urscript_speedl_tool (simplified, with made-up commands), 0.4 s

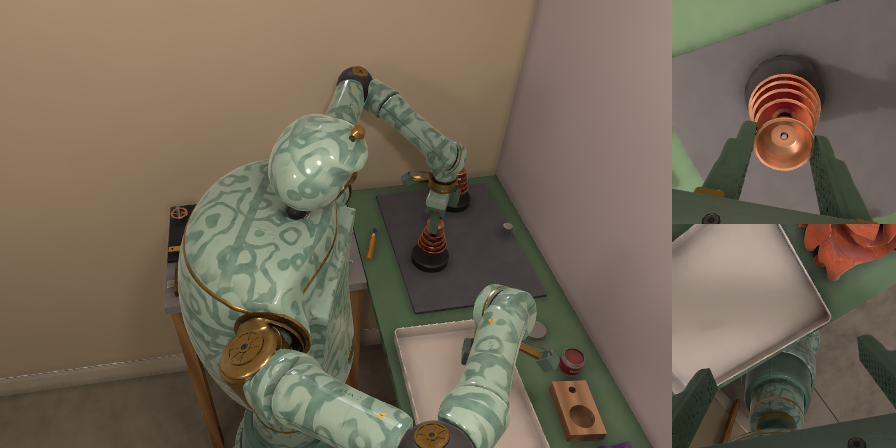R 254 905 532, 0 100 0, -19 0 -98, 110. L 257 1021 1066, 0 100 -1, 36 0 93, 42. Base. Camera 1168, 0 69 72, 100 0 0

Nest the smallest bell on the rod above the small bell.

right: speedl(in_tool([0.000, 0.000, 0.000, 0.00, 0.00, 0.00]), a=5)
right: rq_move(0)
left: speedl(in_tool([0.000, 0.000, 0.017, 0.00, 0.00, 0.00]), a=5)
left: rq_move(170)
set_base([0.000, 0.000, 0.000])
